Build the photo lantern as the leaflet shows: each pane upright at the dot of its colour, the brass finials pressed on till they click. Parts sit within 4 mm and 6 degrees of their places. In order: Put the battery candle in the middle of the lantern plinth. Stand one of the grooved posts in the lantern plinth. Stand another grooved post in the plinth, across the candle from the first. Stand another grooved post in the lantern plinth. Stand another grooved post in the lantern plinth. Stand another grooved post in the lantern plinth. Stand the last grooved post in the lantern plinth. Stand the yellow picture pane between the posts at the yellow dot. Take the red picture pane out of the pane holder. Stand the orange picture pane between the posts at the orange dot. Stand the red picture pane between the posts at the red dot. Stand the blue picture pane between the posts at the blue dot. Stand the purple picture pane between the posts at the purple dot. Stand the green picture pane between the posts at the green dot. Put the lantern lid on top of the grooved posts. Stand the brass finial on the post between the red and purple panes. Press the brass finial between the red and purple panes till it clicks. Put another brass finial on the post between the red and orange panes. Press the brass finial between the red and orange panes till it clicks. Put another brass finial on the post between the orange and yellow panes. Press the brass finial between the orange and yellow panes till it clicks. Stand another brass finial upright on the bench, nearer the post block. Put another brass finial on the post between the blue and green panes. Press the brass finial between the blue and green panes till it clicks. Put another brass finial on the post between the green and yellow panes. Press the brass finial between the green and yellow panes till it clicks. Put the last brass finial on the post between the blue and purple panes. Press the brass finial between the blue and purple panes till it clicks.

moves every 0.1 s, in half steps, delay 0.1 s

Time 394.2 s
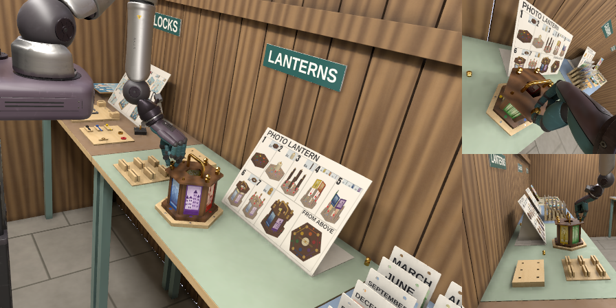C522 R475621517506600500598495481002t515533624i516556625m506544568r491540560l480537557e439486535

hold
hold
Rt501510497i502491497l500499501
Rt500503499i500497499l500500501
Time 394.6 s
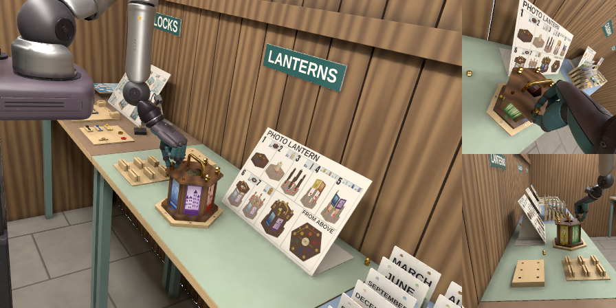C522 R475622517506600500598495481002t515533624i516556625m506544568r491540560l480537557e439486535

Rt500499500i500501500l500501500
Rt500497500i499503500l500501500
Rt500495500i499505500
Rt500493500i499509500m500500502r500500502l500500501
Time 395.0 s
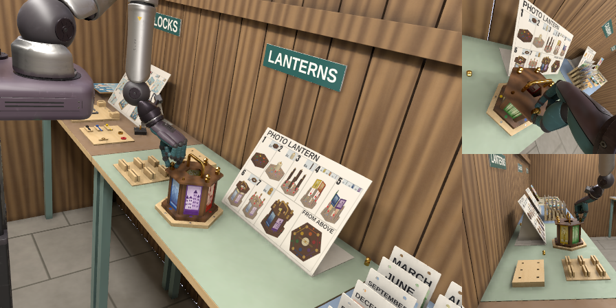C522 R475622517506600500598495481006t515531624i516559626m506544568r490540560l479538557e439486535

Rt500497500m500499504r500499503l500501501
Ri500505500
Ri500501500m500499503r500500502l500501501
R498492496m500500502r500500502
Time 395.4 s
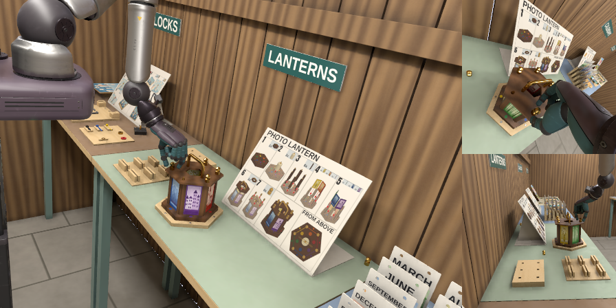C522 R475622517506600500598495481013t515526624i515566626m506543572r491539562l479538558e439486535

R496482496r500500502l500501501
R490472497498500500500m500501502r500500502
R484470499l500500501
R476474502r499501502
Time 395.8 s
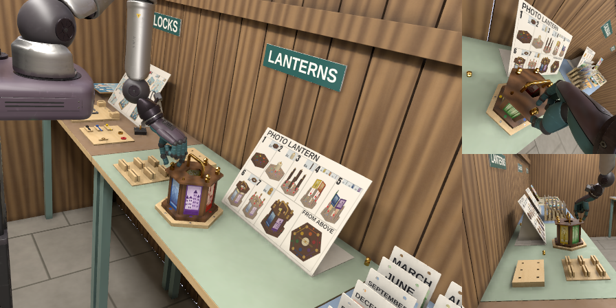C522 R474618517506600499598494481013t515527624i515566626m506543574r491540565l479539559e436482534

R474482502
R478492502
R486502501
R494510499
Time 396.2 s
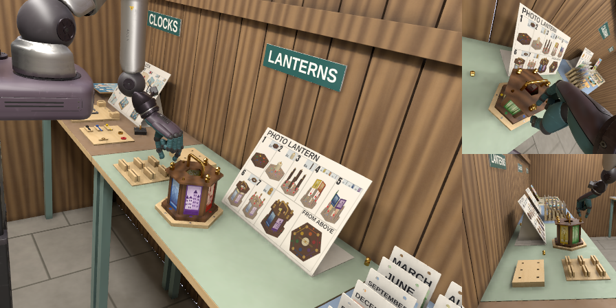C522 R470616518506600499598494481013t515527624i515566626m506544574r490540566l478539560e433480535

R498516496
R498518496
R496520496
R496520498
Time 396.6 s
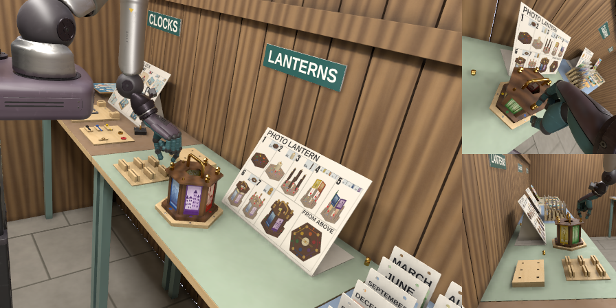C522 R470618517506600499598494481013t515527624i515565625m506544574r490540566l478539560e434482536

R496516498
R498506498498500504500i499502501
R498496496
R500488496i499502501
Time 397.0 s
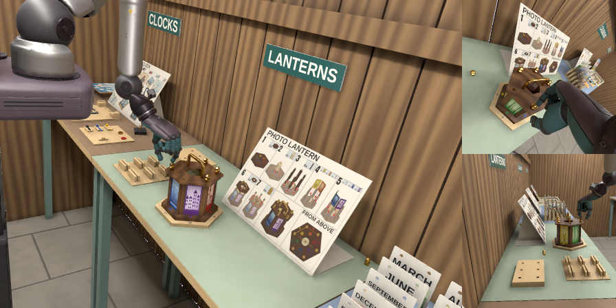C522 R470618518507600499598493481013t515527624i515566625m506544574r490540566l478539560e433482536

R504486496
R514490495
R521500492
R525514492i500499499
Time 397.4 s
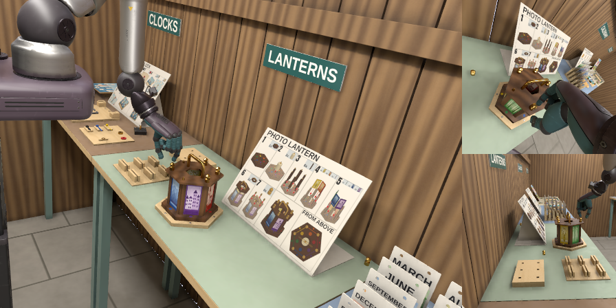C522 R471616517505600498598494481014t515527624i515567626m506544574r490540566l478539560e434480534

R523524492
R514528495
R506524495
R500518498
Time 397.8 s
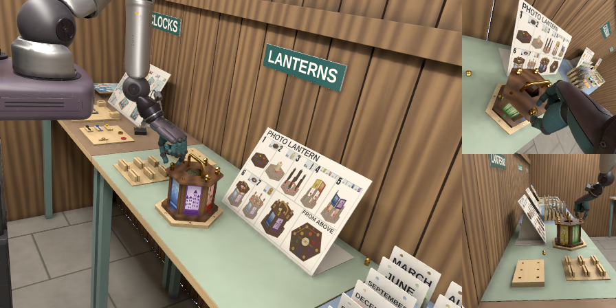C522 R475621516505600498598495481013t515527624i515566625m506544575r490540566l478539560e438485535

hold
hold
R500500496
hold
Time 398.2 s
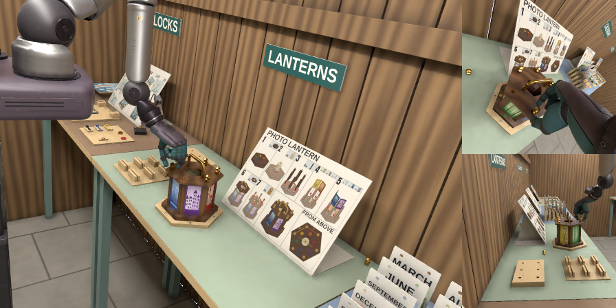C522 R475622516505600499598494481013t515527624i515566625m506544575r490540566l478539560e439486536

hold
R500500496t500504500i500497500
hold
Rt500504500i500496500
Rt500504500i500496500
Ri500496500
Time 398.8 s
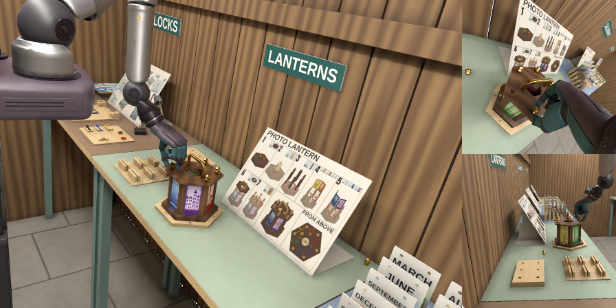C522 R475622516505600499598494481008t515531624i515563625m506544575r490540566l478539560e439486536

Rt500504500i500496500
Rt500504500i500496500
Rt500499500i500499500
Rt501505498i501495498m500500499r500500499l501500499
Rt502510496i502490496m500500497r500500497l501500497
Rt501515495i502487495
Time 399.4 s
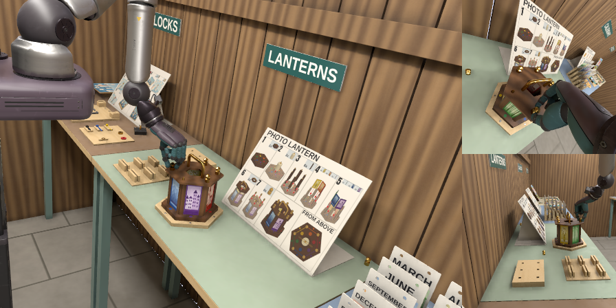C522 R475622516505600498598495481002t515534624i516558625m506544573r490540564l479539558e439486536

R500496498t501513496i502488496m500500497r500500497l501500497
R500492498m500500497r500500497l501501497
R500490496m500500497
R500492496m500500497r500500497l500500498
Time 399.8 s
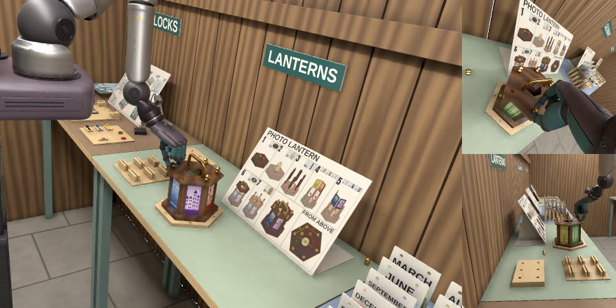C522 R475621516505600499598495481002t515535624i516558625m506544569r490540561l479540555e439486536

Rm500500497r500501497l500500498
hold
Rm500500497r500501497l500501498
hold
Rm500500497r500501498
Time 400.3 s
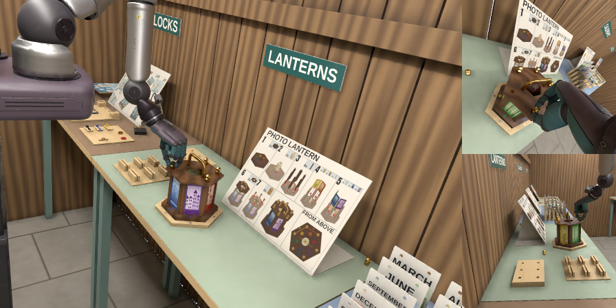C522 R475621516505600499598495481002t515535624i516558625m507544565r490541557l478540552e438485536

Rl500501499
Rt501507498i501494498m500500499
R500504498t500501500i500499500m500500501r500499500l500500501
R500508498t500498500i500502500r500499501l500499501
Rt500496500i500504500
R498490496t500492500i499509500m500500502r500500502l500500501
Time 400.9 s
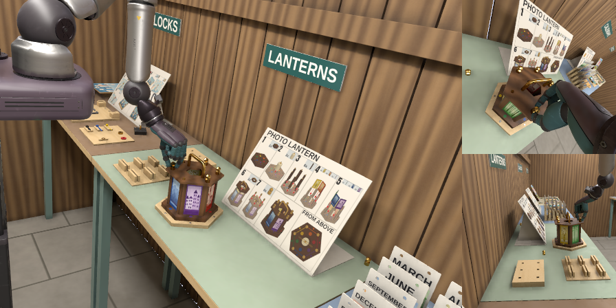C522 R475622516505600498598495481005t515533624i516560625m507544565r490541557l478540552e439486536

R498464496500498500500t500491500i499509500r500500504l500500502
R500434500500494500500t500494500m500497504l501499505
R505406510500484500500m500498505
R515408529502476500500m500500506r500500502l500500503
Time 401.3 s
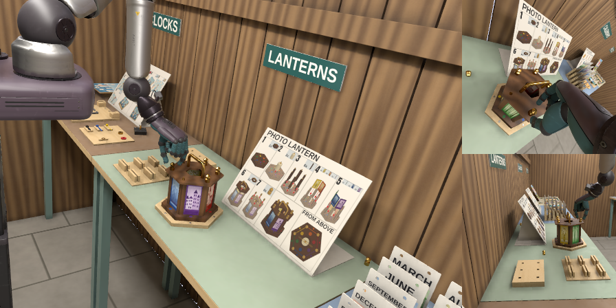C522 R475615517505600499598494483016t515524624i515569625m507542568r490541561l478540556e435477531

R527436556502472500500m499502505r500500502l500500502
R539482579500470500500m500500502r500500502
R549524598500468500500m500501502r500500502
R552554602500466500500r500500502l501500501
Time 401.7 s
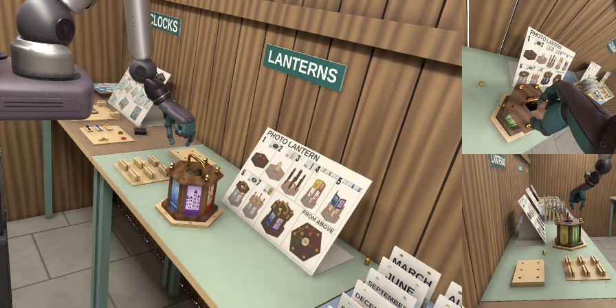C522 R481607529505600500600495502017t515524624i515570625m507543573r490541564l478539558e432471528

R552572602500466500500r500500502
R549580598500466500500
R547582596502466500500
R545584596502464500500
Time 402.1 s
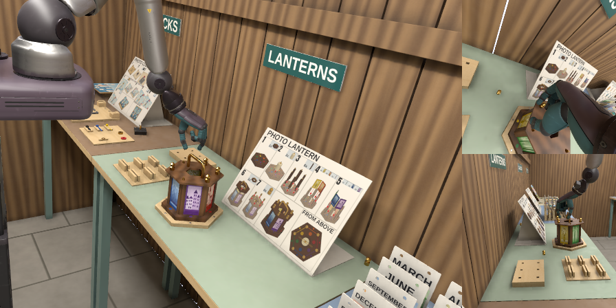C522 R490620547505600500597495522018t515524624i515570625m507544574r490541565l479539559e440485534

R545586596502464500500
R545590590502466500500
R540598581502466500500
R532598563502470500500
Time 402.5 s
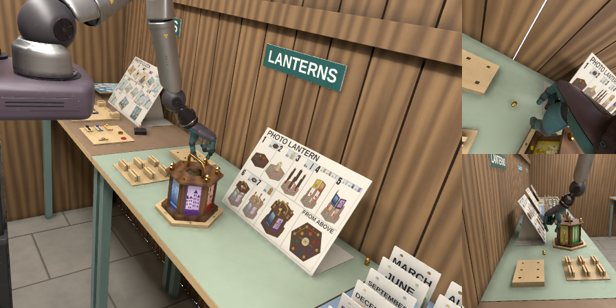C522 R498636564505600501590495542018t515524624i515570625m507544574r490541565l479539559e449501538

R520588538502478500500
R508566517
R500536502504494500500
R498514498
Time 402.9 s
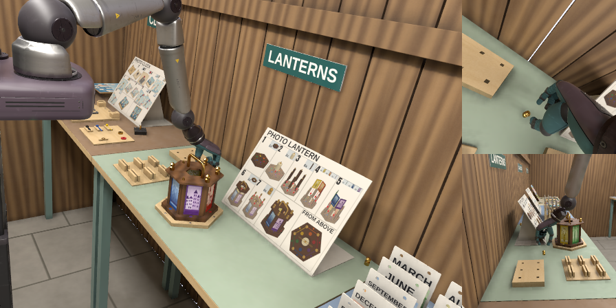C522 R500648569504600502586495551018t515524624i515570625m507544574r490541565l479539559e455514537

hold
hold
hold
R500516498
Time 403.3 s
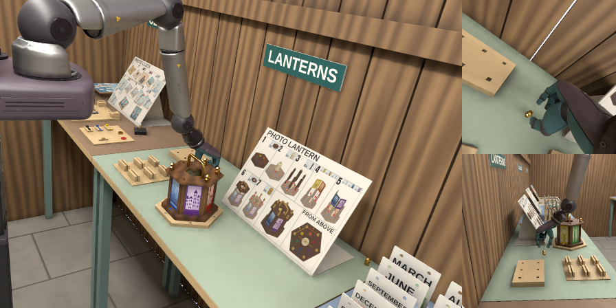C522 R500649569504600503585495552018t515524624i515570625m507544574r490541565l479539559e456514537

R502534496
R502544496
R502542498
R500528498500500498500
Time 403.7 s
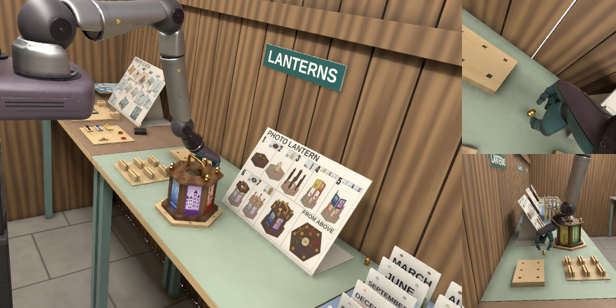C522 R501654569504600503586495552018t515524624i515570625m507544574r490541565l479539559e457520537

hold
hold
hold
hold
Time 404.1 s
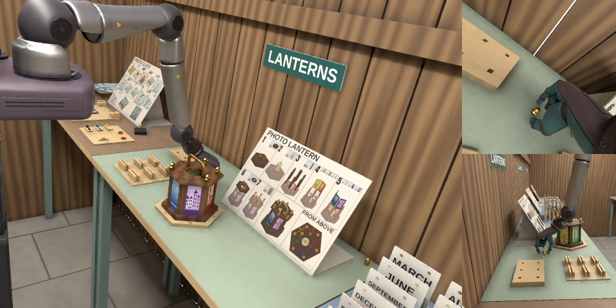C522 R501657569505600503585494552018t515524624i515570625m507544574r490541565l479539559e456522538

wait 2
Rt501504500i500496500
hold
Rt500504500i500496500
Rt500503500i500496500
Ri500496500
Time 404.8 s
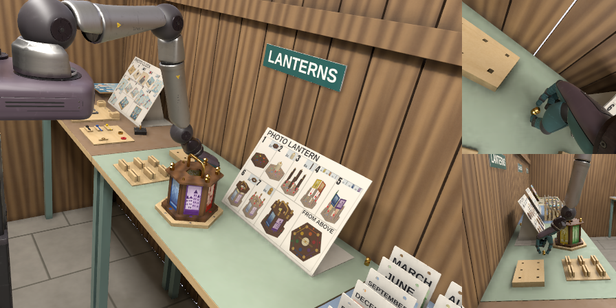C522 R501657569505600503585494552010t515529624i515564625m507544574r490541565l479539559e456522538

Rt500503500i500496500
Ri500496500
Rt499503500i500496500
Rt500503500i501496500
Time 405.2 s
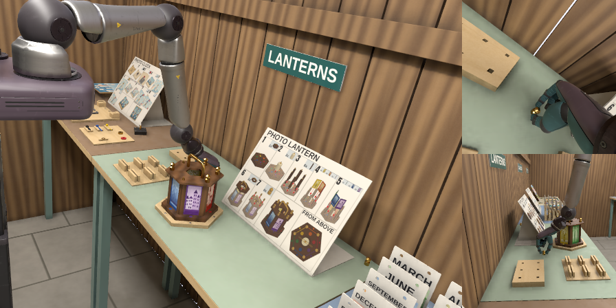C522 R501657569505600503585494552006t515531624i516560625m507544575r490541565l479539559e456522538

Rt500498500i501495500
Rt500499500i500499500
Rt500505499i500495498m500500499
R498500496t501511497i501491496m500500497r500500497l500500498
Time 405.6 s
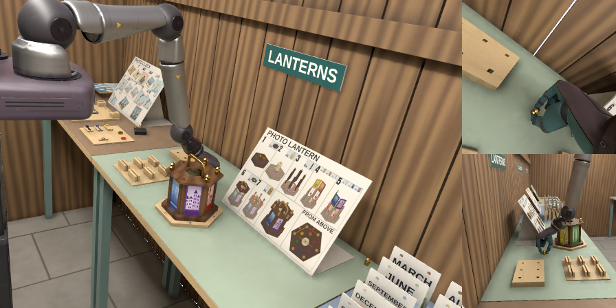C522 R501657569505600503585494552005t515531624i516557625m507544574r490541565l479539559e456522538

Rt501513497i502489496
Rm500500497l501500497
Ri502489496m500500497r500500497
Rm500500497l501501498
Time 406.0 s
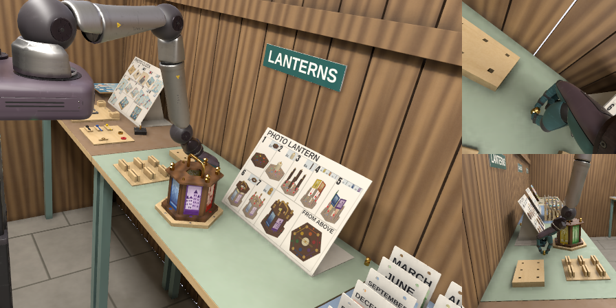C522 R501657569505600503585494552002t515533624i516557625m507544570r490541562l479539556e456522538

Rm500500497r500500497l500500498
Rm500500497r500500497l500500498
hold
Rm500500497r499501498l501499501
Rm500500498
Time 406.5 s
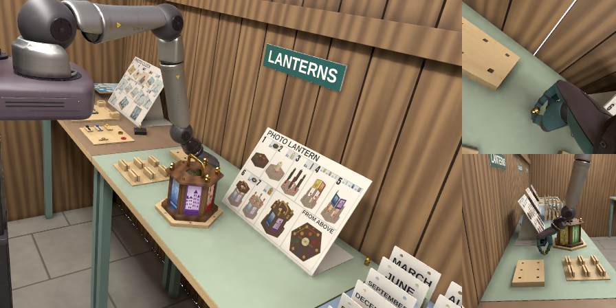C522 R501657569505600503585494552002t515533624i516557625m507544565r490541558l479539555e456522538

hold
Rr500500499l501500502
hold
Rl501499501
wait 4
R500482498
R500466498
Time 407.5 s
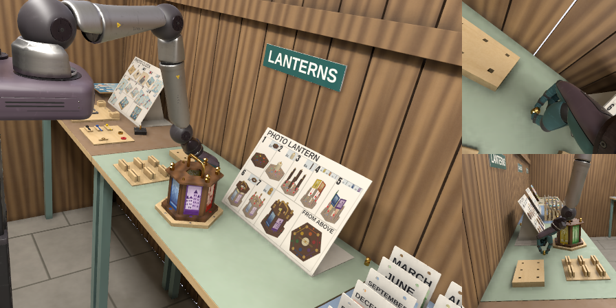C522 R501657569505600503585494552003t515533624i516557625m507544565r490541558l480538556e456522538

R500456498
R500458498
R500472498
hold
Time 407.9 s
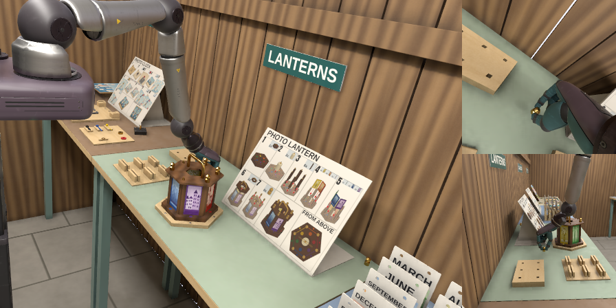C522 R501651569505600503585494552003t515533624i516557625m507544565r490541558l480538556e456516537

hold
hold
R492478483500494500500
R485458469500486500500
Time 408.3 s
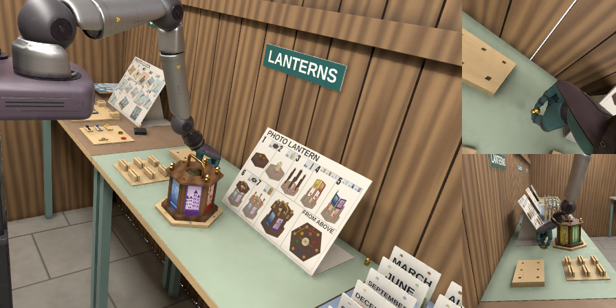C522 R501650569505600503585494552003t515533624i516557625m507544565r490541558l480538556e456514537

R475432450500476500500
R468416441500470500500
R466404433500466502500
R463400431500464502500
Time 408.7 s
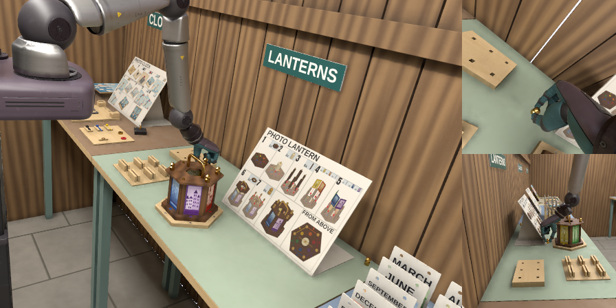C522 R496636559505600503576494565002t515533624i516556625m507544565r490541558l480538556e462500527

R463400429500462502500
R461400427500462500500
R461402427500462500500
R461408425500462500500
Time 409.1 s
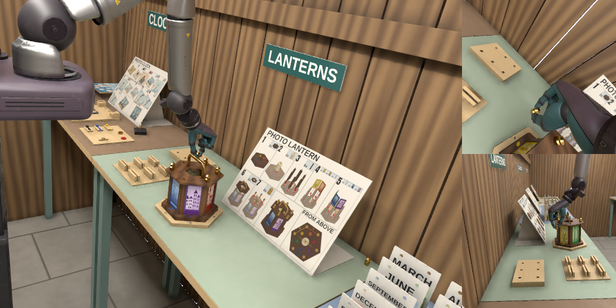C522 R490621549504600504562494578002t515533624i516556625m507544565r490541558l480538556e465482510

R461424423500466502500
R461448425500468502500
R468494439500472502500
R478534458500474502500
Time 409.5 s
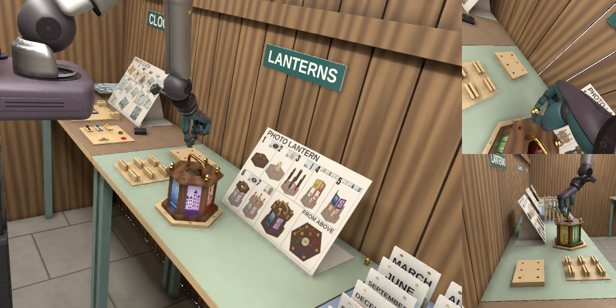C522 R483609535504600505543494590002t515533624i516556625m507544565r490541558l480538556e466473493

R488556477500482502500
R495554490500490500500
R497536494500496500500
hold
